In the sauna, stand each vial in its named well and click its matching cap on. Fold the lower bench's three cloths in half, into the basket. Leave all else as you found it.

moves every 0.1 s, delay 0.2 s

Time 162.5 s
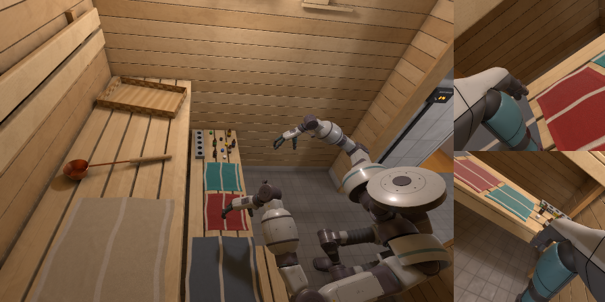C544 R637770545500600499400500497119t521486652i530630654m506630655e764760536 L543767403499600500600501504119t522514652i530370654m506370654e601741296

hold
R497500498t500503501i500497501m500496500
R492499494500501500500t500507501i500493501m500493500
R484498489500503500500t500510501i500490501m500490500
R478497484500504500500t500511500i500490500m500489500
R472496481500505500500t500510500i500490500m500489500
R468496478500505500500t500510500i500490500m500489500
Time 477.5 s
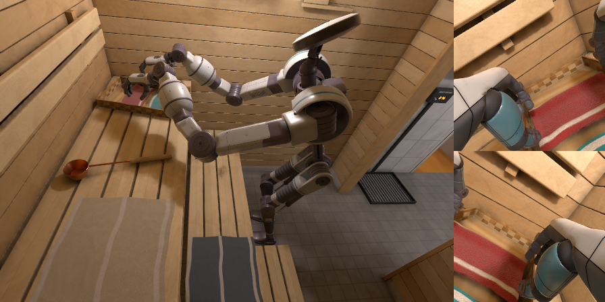C544 R401673574467594500406467511042t521526653i530589655m505589654e536697586 L396673523468595508594532490043t521474654i530411655m506411654e494667421

R510477499500500498500 L511478499499500498500
R510478499 L510477499
R510477499e495488506 L510476500500500499500
R509478499499500499500 L510479499500500498500
R507482499 L508483499
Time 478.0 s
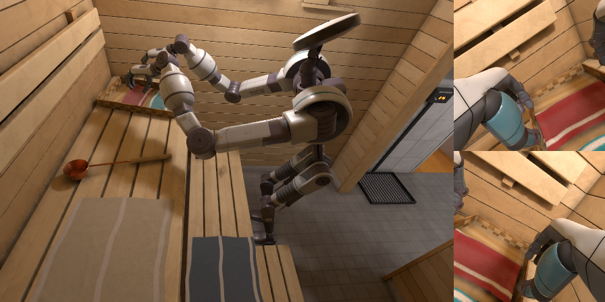C544 R407662573469595500405469511042t521526653i530589655m505589654e534693588 L401661522470595507595531489043t521474654i530411655m506411654e493662421

R505489499 L505488499
R503495499500500499500 L502494500
R501497500
hold
hold
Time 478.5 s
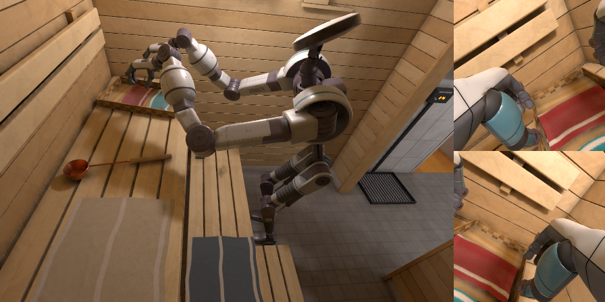C544 R409656573470595499405470511042t521526653i530589655m505589654e533690589 L403656522471595507595530489043t521474654i530411655m506411654e492659421

R499503500500500498500 L500503500500500498500
R499507499500500496500 L500507501499500496500
R499511498500500493500 L499512501499500493500e498497504
R499515498500500492500 L499514501499500492500
R498516498500500491500 L499515501498500491500
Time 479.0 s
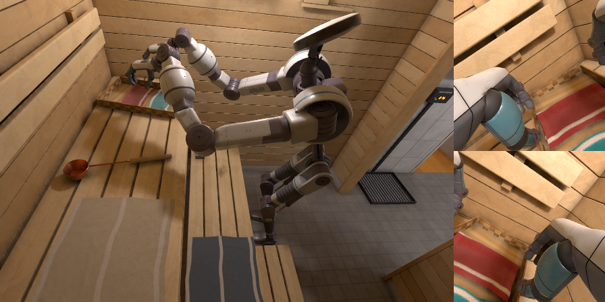C544 R409658573475597499404476511042t521526653i530589655m505589654e531689588 L404658522476597506596524489043t521474654i530411655m506411654e492659422

R498515498500500491500 L500515501498500491500
R499514498500500490500 L500515501498500491500
R499517498500500490500 L500516501498500491500
R499517498500500491500 L499516502498500491500
R498516498499500491500 L498516501499500491500
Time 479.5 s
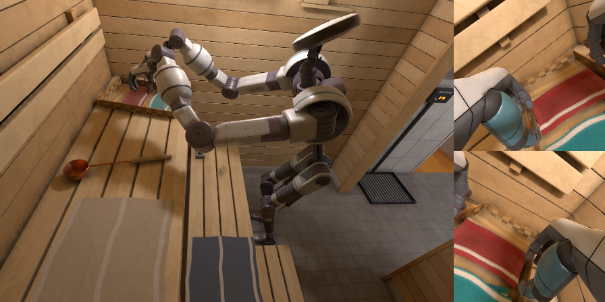C544 R409667571492600499401492511042t521526653i530589655m505589654e528686586 L404667522492600503599508489043t521474654i530411655m506411654e491658427

R499516498499500491500 L499516501499500491500
R499516497500500491500 L500516501498500491500
R499517497500500491500 L500516501498500491500
R498516498500500490500 L499516502498500491500
R498517499500500490500 L499517501498500491500
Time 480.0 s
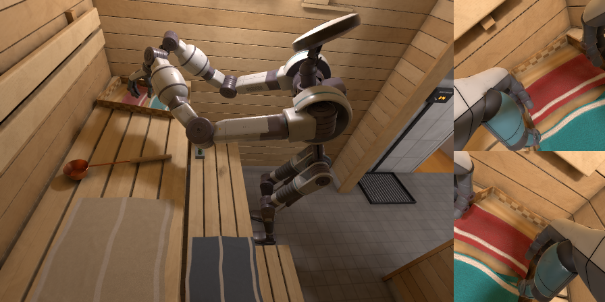C544 R409675570508600498401508511042t521526653i530589655m505589654e525683584 L405675523509600500599491489043t521474654i530411655m506411654e491658433

R499518499500500491500 L499518501498500492500
R499521499 L500521501499500495500e501502506
R500523498 L500523501e502507500
R501523499 L500523499
R501520500 L500520499
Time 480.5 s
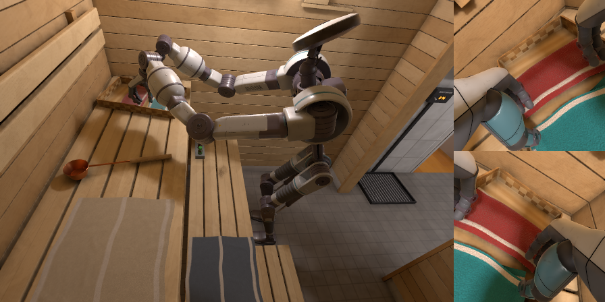C544 R409685569520598498403520511042t521526653i530589655m505589654e523682581 L405685524520598498597480489043t521474654i530411655m506411654e491658437

R500513500 L500513500
R500507500 L500507500
R500505500 L500503500
hold
hold
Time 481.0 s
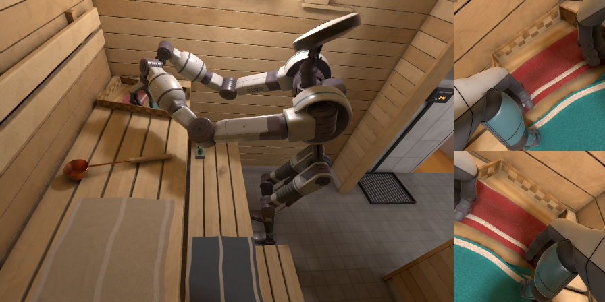C544 R409690569519598498402519511042t521526653i530589655m505589654e525685581 L405691523519598498597481489042t521474654i530411655m506411654e492661437

Rm501501501 Lm500499500
hold
R499503500m501502501 L498501501500500499500
R497502501m500502501 L496501501
R496502501i500502500 L495501501m501499501
R495502501 L494501501
R494502500 L494501501i500498501
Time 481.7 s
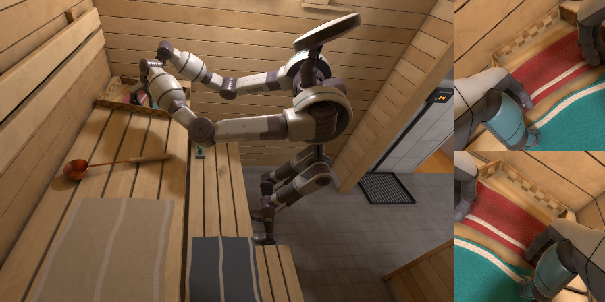C544 R409690569519598498402519511041t521526653i530588654m506589655e524684581 L404691523520598498597480489042t521474654i530412654m506411654e492661438

R494502500 L494501500
R494502501i500503501m499502500 L494502500
R494502501 L494502501i500498500
R494502501 L494501501m499498501
R495502501 L494501501
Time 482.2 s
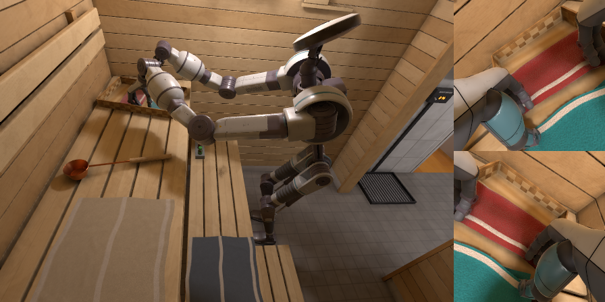C544 R406690569519598498403519511042t521526653i530589655m506589654e523682580 L402691524520598498597480489042t521474654i530412655m507411655e492659440

R496502501 Li500498500m499498500
L498501501
R499498501 L499496500m500499500
R499493501 L499490500
R501487501m501502501 L501484500
